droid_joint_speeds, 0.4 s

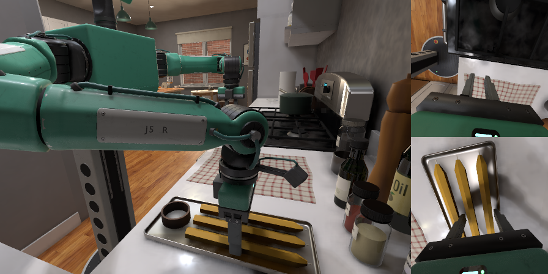R joints 76 49 -90 90 81 -79 -141, 632 -305 26, 1 1 -100, 5 -100 -1, 66. L joints 90 56 -93 126 88 -88 -19, 461 233 141, 0 1 -100, 100 2 0, 24. Torso joints 725. Base. Camera 704 -613 320, -38 87 -30, 92 39 -4

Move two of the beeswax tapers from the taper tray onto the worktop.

[-0.04, -0.01, -0.01, -0.02, -0.02, 0.04, -0.01, 0.40, 0.00, 0.00, 0.00, 0.00, 0.00, 0.00, 0.00, 0.78, 0.000, 0.000, 0.000, 0.000]
